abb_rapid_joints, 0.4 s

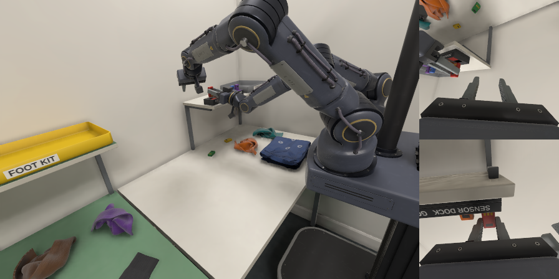R joints -68 87 -63 89 52 -46 10, 671 50 391, 97 0 23, 0 100 -1, 27. L joints 32 33 44 81 -18 29 -30, 666 201 433, 69 -44 -58, 53 85 0, 45. Torso joints 551. Base. Camera -5 784 563, 65 -65 -41, -73 -67 -9
T_ROB_R: MoveAbsJ [-67.6,87.0,-63.1,88.6,52.1,-45.5,9.8], vmax, fine, tool0;
T_ROB_R: g_MoveTo 26.7;
T_ROB_L: MoveAbsJ [32.1,33.0,44.5,81.4,-18.4,28.7,-30.3], vmax, fine, tool0;
T_ROB_L: g_MoveTo 44.7;
Set_torso [550.8];
Set_base [0.0,0.0,0.0];

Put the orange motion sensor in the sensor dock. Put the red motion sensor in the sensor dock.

T_ROB_R: MoveAbsJ [-67.4,87.3,-62.9,88.6,52.1,-45.9,10.0], vmax, fine, tool0;
T_ROB_R: g_MoveTo 0.0;
